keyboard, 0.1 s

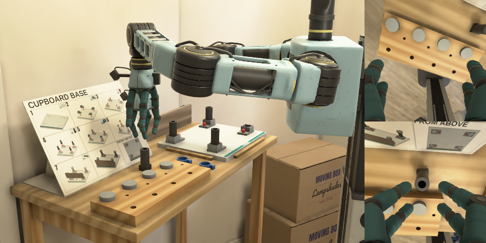R -122 412 1345, 1 100 1, 49 -1 87, 36, tips 19 -26 131, 19 26 131, -19 26 131, -19 -26 131. L -107 305 1143, 0 100 0, 23 0 97, 112, tips 19 66 131, 19 -66 131, -19 -66 131, -19 66 131. Base. Camera 512, 0 27 96, 100 0 0

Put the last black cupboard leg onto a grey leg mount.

R> f7 x1
